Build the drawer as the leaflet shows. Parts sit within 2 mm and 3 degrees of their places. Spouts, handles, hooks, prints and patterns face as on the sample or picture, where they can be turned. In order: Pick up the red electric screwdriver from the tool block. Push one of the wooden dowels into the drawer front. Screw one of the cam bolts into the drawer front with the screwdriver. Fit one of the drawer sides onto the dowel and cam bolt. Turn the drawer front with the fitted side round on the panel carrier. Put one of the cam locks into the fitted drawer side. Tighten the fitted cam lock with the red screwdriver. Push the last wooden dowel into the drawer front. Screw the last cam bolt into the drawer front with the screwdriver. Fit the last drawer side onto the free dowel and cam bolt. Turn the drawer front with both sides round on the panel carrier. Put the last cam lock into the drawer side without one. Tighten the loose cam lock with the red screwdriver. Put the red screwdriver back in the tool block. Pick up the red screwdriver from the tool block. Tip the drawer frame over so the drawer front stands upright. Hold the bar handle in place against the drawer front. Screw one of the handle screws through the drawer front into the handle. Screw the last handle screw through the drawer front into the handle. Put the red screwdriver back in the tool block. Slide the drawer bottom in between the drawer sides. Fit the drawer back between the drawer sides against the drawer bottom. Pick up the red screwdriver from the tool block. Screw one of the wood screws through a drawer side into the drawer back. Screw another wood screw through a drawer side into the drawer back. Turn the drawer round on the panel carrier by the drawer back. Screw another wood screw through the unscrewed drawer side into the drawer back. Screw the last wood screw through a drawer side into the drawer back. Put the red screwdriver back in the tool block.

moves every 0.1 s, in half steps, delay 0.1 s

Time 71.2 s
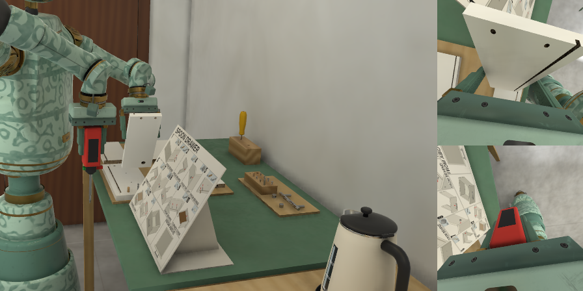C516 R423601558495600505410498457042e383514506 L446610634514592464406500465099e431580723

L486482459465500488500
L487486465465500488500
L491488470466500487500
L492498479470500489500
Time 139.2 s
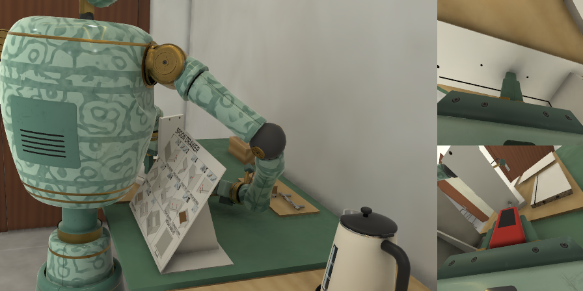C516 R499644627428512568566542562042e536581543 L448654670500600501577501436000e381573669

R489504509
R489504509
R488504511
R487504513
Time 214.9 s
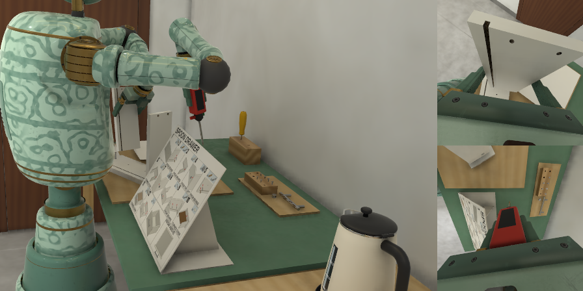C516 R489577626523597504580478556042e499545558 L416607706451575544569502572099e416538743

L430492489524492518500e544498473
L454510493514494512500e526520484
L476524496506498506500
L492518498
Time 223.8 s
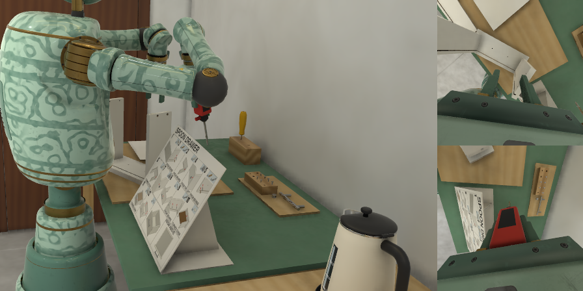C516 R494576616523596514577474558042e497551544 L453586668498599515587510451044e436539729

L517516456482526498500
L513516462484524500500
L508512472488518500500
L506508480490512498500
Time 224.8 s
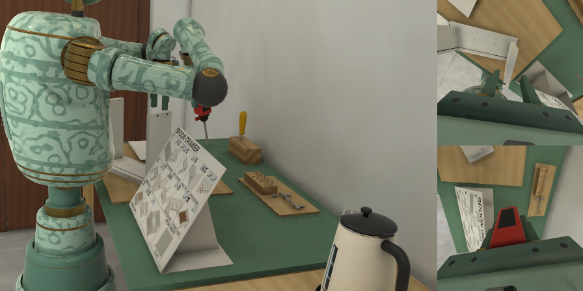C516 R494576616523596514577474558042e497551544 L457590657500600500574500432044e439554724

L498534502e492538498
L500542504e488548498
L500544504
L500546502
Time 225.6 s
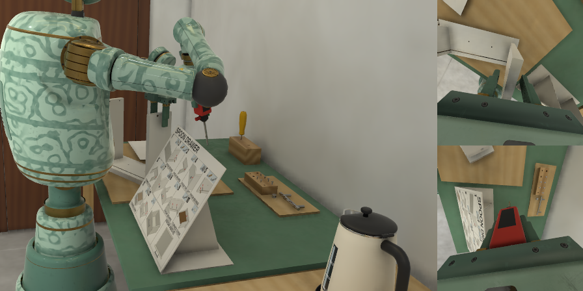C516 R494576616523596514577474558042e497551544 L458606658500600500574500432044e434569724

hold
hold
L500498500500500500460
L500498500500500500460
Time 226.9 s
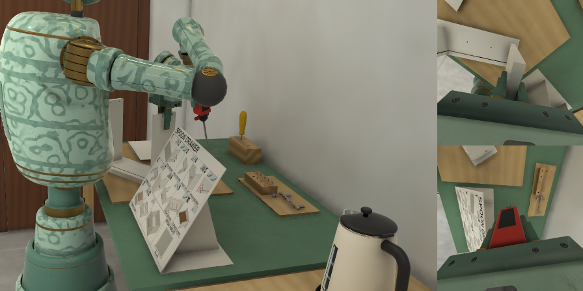C516 R493575616523596514577473558042e497550544 L466607659500600498582499443015e435571721

L578500511504468498500
L576500513504468498500
L574500511504466500500e524494474
L572500513502466500500
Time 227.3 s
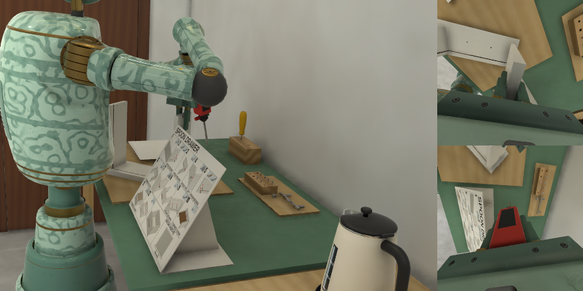C516 R493575616523596514577474558042e497550544 L480607660500600499592499462015e439569718

R500498500 L568498513502468500500
L564500513502470500500
L562498513502468500500
L558498513502466500500
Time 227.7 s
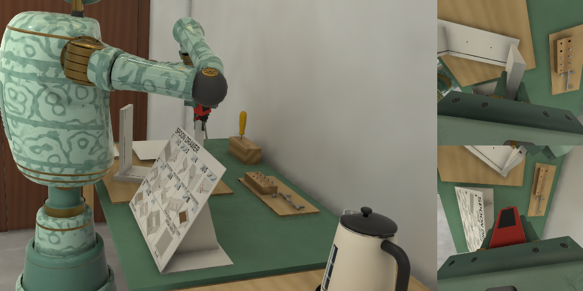C516 R493575616523596514577474558042e497550544 L496608663501600499599499489015e445567710

L558498513502466500500
L554498511502466500500
L550498513502468500500
L544498511502472500500e517492468
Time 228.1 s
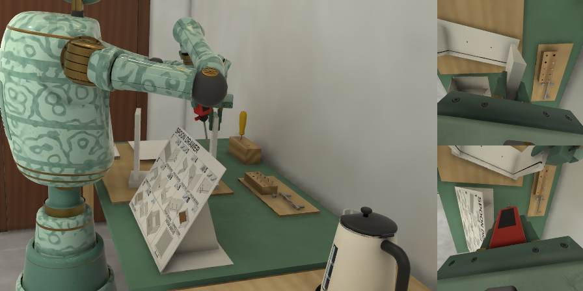C516 R493575616523596514577474558042e497550544 L507608665501600499599499512015e448565706

L538498511502474500500
L528498508502478500500
L520498506502486500500
L510498504502492500500
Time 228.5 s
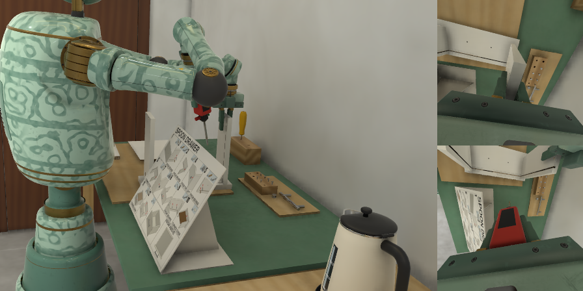C516 R493575616523596514577474558042e497550544 L516608667501600499595499531015e452563699

L504498502
hold
hold
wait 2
L500498500500500500526
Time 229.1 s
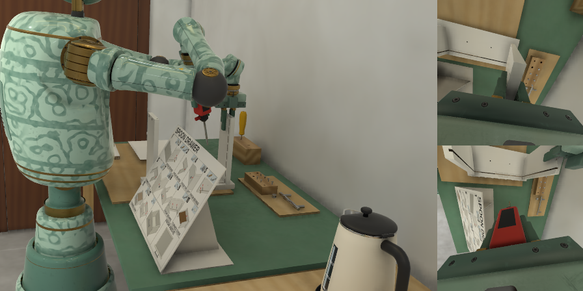C516 R493575616523596514577474558042e497550544 L517608668501600499594499533015e452563699

hold
hold
L498498498
hold
hold
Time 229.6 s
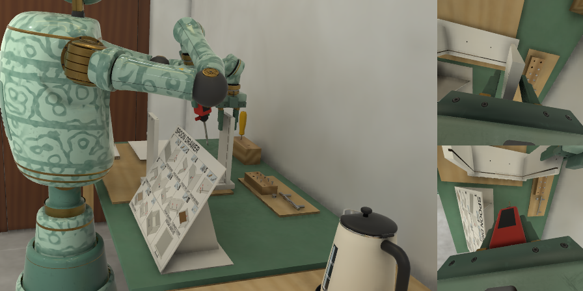C516 R494576616523596514577474558042e497550544 L517607668501600499594499533041e452563699

hold
hold
R506492508502500496500 L498480500
R512488516504502494500 L498458498
R514486518506502494500 L498440500
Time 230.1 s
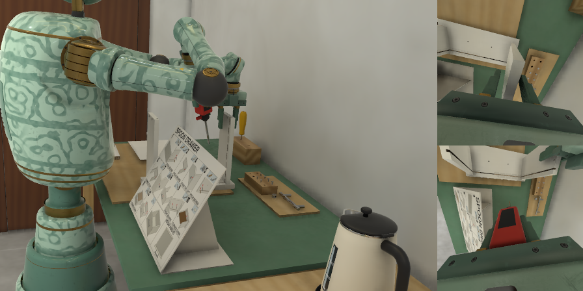C516 R495575618525596515577471557042e498550545 L517603667501600499594499533041e452560699

R512488516 L496428500
R506492508502500496500 L492428506
L486436512
L484452514
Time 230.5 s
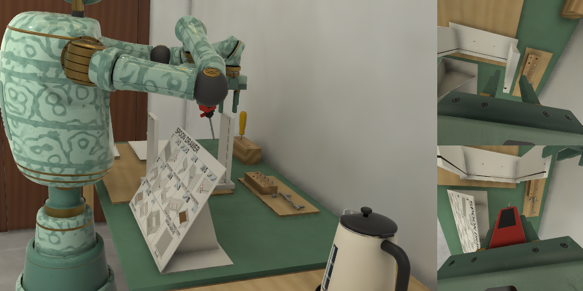C516 R497573620527595516576468556042e498551547 L516590668501600499594499533041e453553701

L486466512500502500500
L490484508
hold
hold
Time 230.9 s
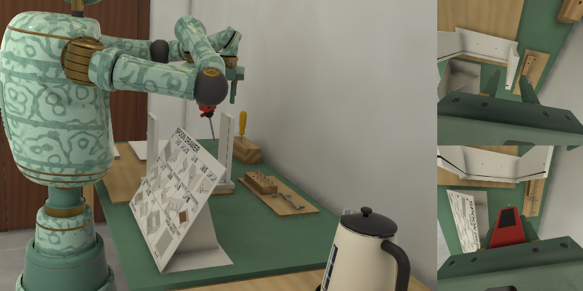C516 R497573620527595516576468556042e498551547 L513584670501600499595499532041e452549705

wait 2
B500499499
B502495492
B506486478
B511475462
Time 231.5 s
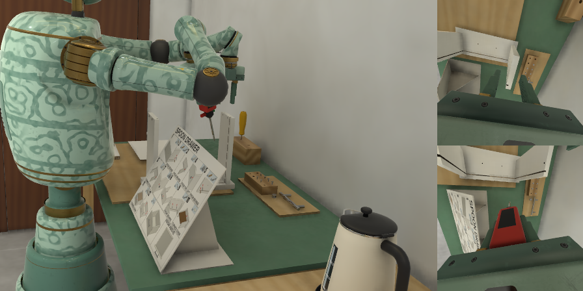C516 R498573618528595516577468555042e498551542 L515584668501600499595499531041e456549701

B514465447
B516458437
L500498496 B517454431
B517453429
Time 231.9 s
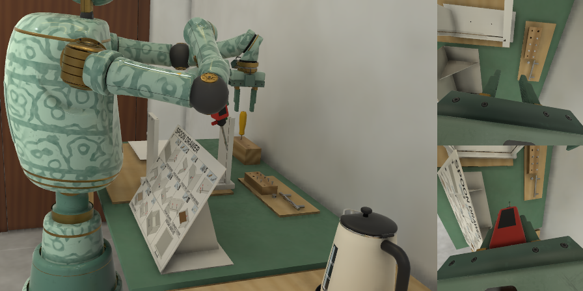C516 R507573592530595512584468544042e496551519 L531585639501600499598499517041e475549682

B517454431
B516458437
B514464446
B510473459
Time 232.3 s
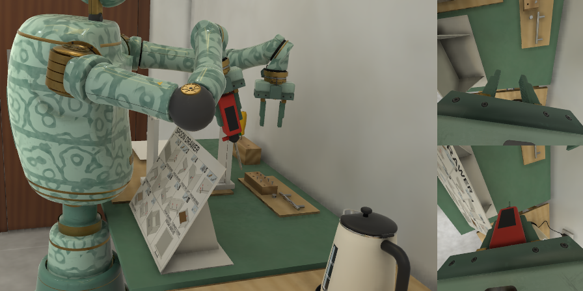C516 R513574547532595505592468524042e485551476 L547585587500600499600499495041e504548639

B507484474
hold
hold
hold
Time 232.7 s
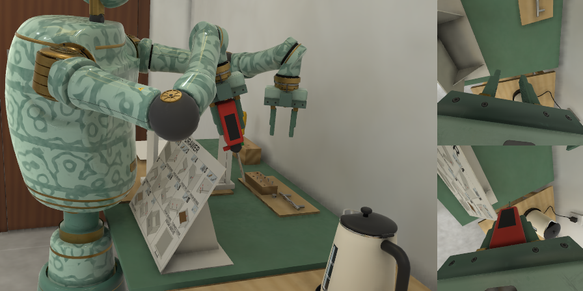C516 R513573534532595503593468518042e482551468 L549584572501600500599499488041e509548630

hold
hold
hold
hold
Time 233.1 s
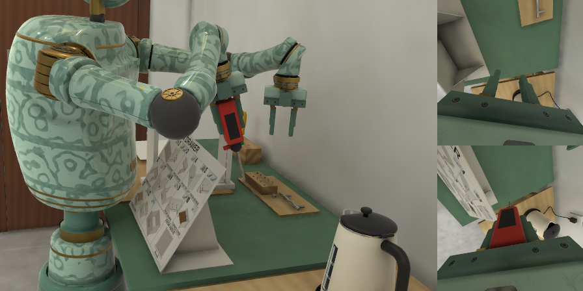C516 R513573535532595503593468518042e482551468 L549584573501600499599499489041e509548631

L498502505
L501514515506500499500
L504530531513500498500
L508548552517502498500
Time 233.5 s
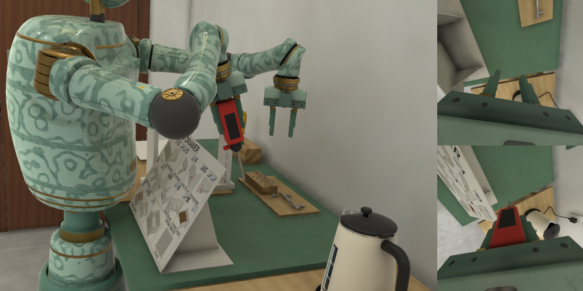C516 R513573535532595503593468518042e482551468 L549586575501600501599499489041e509549631

L510560566521502497500
L510570575525502497500
L510574580529502495500
L512576583529502495500
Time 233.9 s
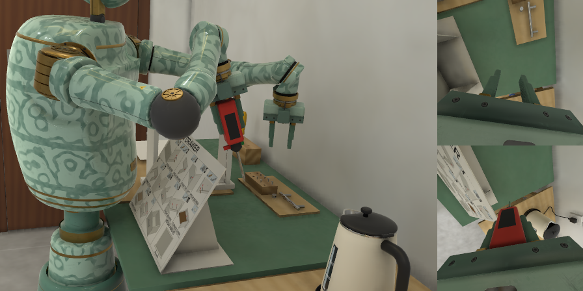C516 R513573535532595503593468518042e482551468 L552598588503599516599499487041e508555637

L512576583530502497485
L512576583530502497500e486548516
L512574583529502495500
L513574585529502495500
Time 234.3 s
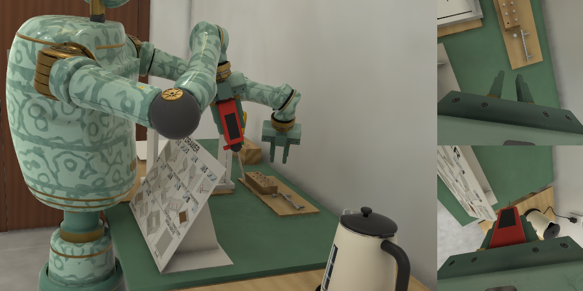C516 R513573535532595503593468518042e482551468 L555615606506593537599499486026e505564641

L514574582529504495500
L511574581529504495500
L512572579529502495500
L512564570524502495500
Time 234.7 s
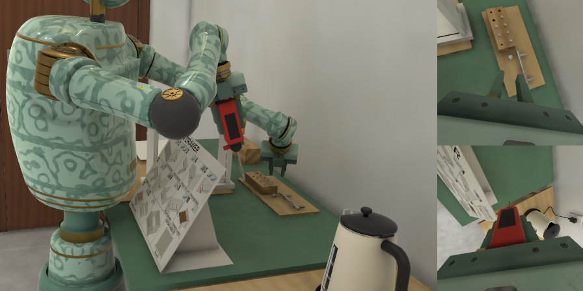C516 R513573535532595503593468518042e482551468 L558632624510583555599499484026e502573643

L509554558521502497500
L508538543516502496500
L504528531512502496500
L503514514
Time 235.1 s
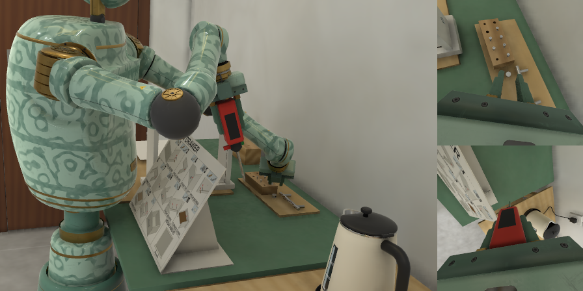C516 R513573535532595503593468518042e482551468 L560644637512572568599500483026e500579641

hold
hold
hold
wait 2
L500510504
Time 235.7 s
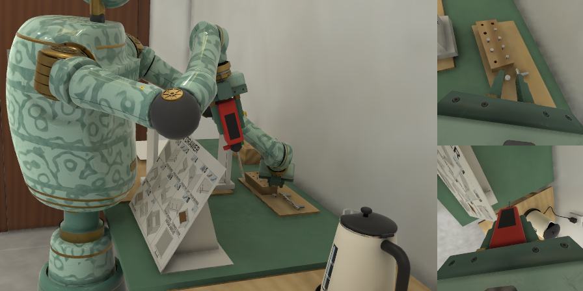C516 R513573535532595503593468518042e482551468 L560646639513571569598499482026e499579640

L500524509500498500500
L499532512
L499530512
L500528509
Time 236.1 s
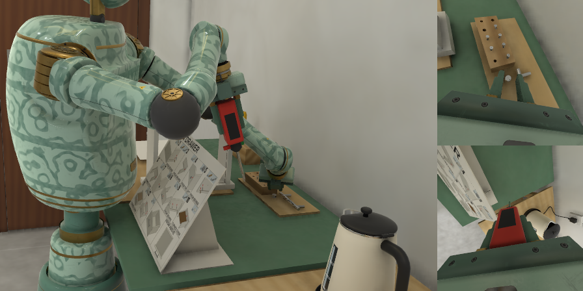C516 R513573535532595503593468518042e482551468 L560651641512571570599500483026e498582637

L500522509
L500512504
hold
hold
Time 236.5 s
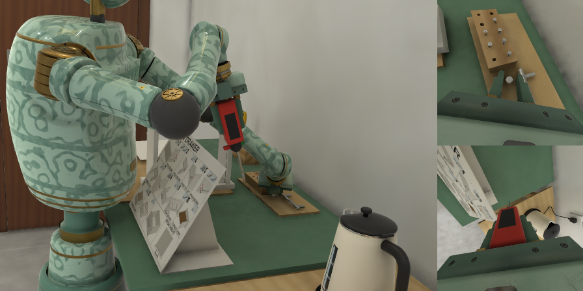C516 R513573535532595503593468518042e482551468 L561655642512571570599500483026e498583635

L498500501500500500474
hold
hold
hold
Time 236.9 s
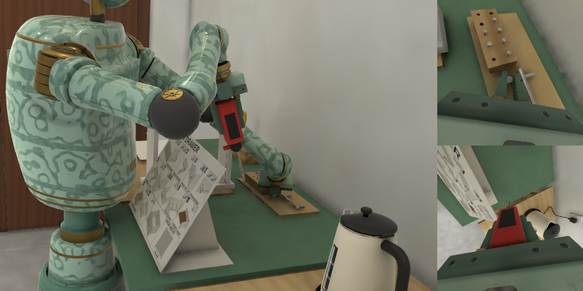C516 R513573535532595503593468518042e482551468 L561655642512571570599500483013e498583635

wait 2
R499480503501500497500 L497480499
R498460505503500496500 L497458499
R498440510504502494500 L494436496496496497500
R498432510505502493500 L485424492493494495500e506470562
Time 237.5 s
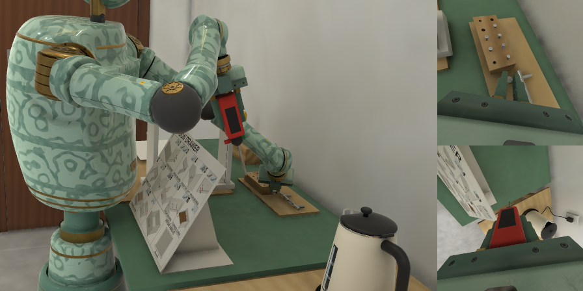C516 R513568536533594504592466518042e483548468 L560649642512571569599499483013e498581639

R498432510505502493500 L473414482485490487500e501466575
R498438510505502493500 L461410475479484484500e497466575
R499448507504500494500 L455408471475480481500e496464569
R498462505503500496500 L455410471475480481500e498456559
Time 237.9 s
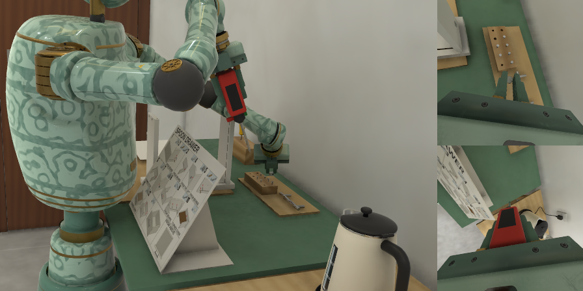C516 R513554538539592507591461515042e483536470 L553629637516579559599485494013e498573658

R499480503 L456410470475482481500
L455408468473480482500
L455412468473480482500
L458414469476482483500
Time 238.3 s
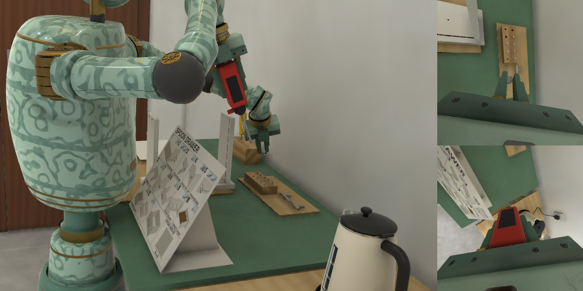C516 R513551538539592508591460515042e483534470 L543609630521587545595471511013e498561669

R497496499 L463422474479484484500
L467432478480486487500
L474450484485488492500
L483464488490492494500
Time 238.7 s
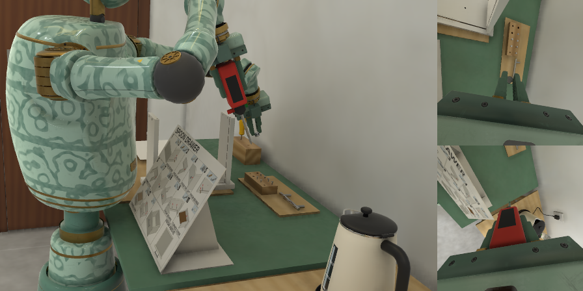C516 R513551538539592508590460515042e483534470 L537596626526590536590464524013e497552673

L492480493494496496500
hold
hold
hold
B499501500
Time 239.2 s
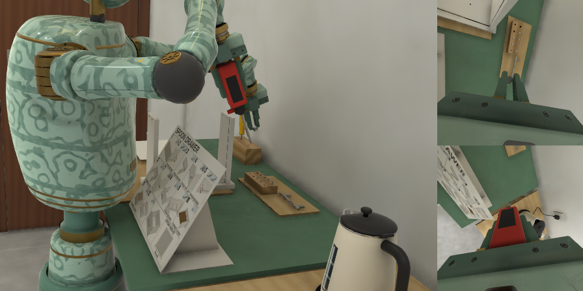C516 R513551538539592508590460515042e483534470 L535593624527590533589463527013e497548674

B494503500
B488507500
B481510500
B475514500
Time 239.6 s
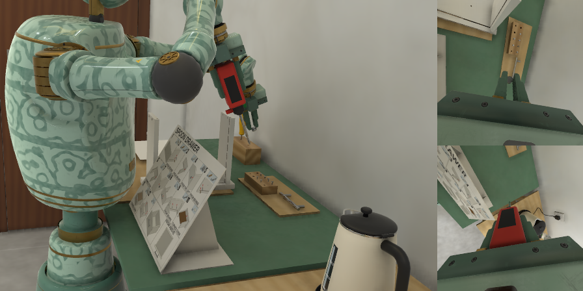C516 R511552539539592508591460515042e481534472 L534593626527590533589463527013e495548676

B470517500
B465520500
B460523500
B457524500
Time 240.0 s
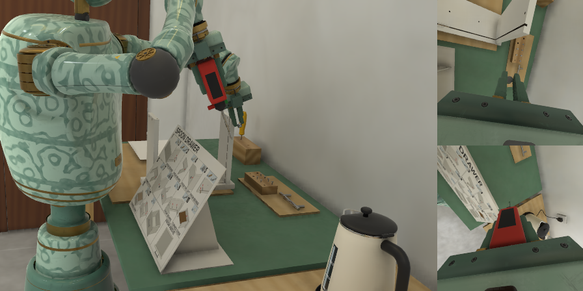C516 R499551548539592508591460515042e469534480 L522593634527590533589463527013e483548684

B454526500
B452528500
B450528500
B450528500
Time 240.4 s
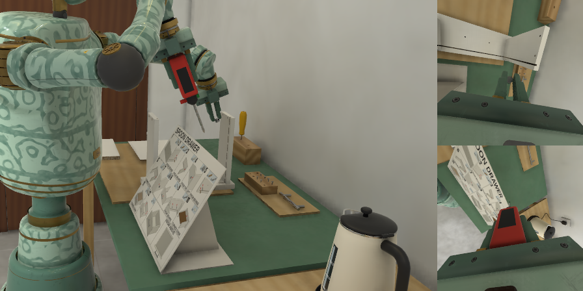C516 R478551563539592508590460515042e446534497 L501593649527590533589463527013e460548701

B450528500
B451528500
B454527500
R500498500 B457525500
